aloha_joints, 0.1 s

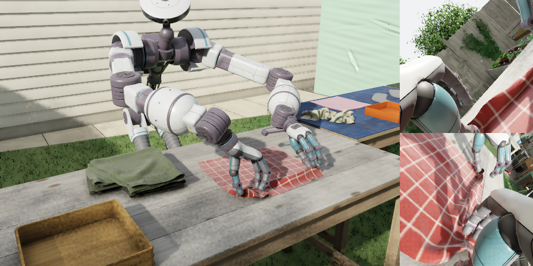R joints 113 22 -86 41 118 -62 -82, 999 -140 835, 22 -1 -98, 7 100 0, 50, tips 21 23 154, 30 93 155, 6 93 154. L joints 98 40 -80 85 -1 -34 67, 998 144 851, 64 1 -77, -72 34 -60, 37, tips 22 -27 153, 30 -85 155, 6 -85 155. Torso joints 368. Base. Camera 1803 -798 1383, -81 48 -33, 52 86 -2
[1.719, 0.691, -1.400, 1.490, -0.021, -0.586, 1.167, 0.31, 0.022, -0.027, 0.153, 0.030, -0.085, 0.155, 0.006, -0.085, 0.155, 1.978, 0.390, -1.508, 0.714, 2.067, -1.081, -1.429, 0.42, 0.021, 0.023, 0.154, 0.030, 0.093, 0.155, 0.006, 0.093, 0.154, 0.368, 0.000, 0.000, 0.000]

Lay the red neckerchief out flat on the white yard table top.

[1.823, 0.686, -1.491, 1.462, 0.232, -0.598, 1.060, 0.24, 0.022, -0.032, 0.153, 0.030, -0.080, 0.155, 0.006, -0.080, 0.155, 1.983, 0.409, -1.506, 0.749, 2.058, -1.058, -1.391, 0.42, 0.021, 0.022, 0.153, 0.030, 0.094, 0.155, 0.006, 0.094, 0.154, 0.368, 0.000, 0.000, 0.000]
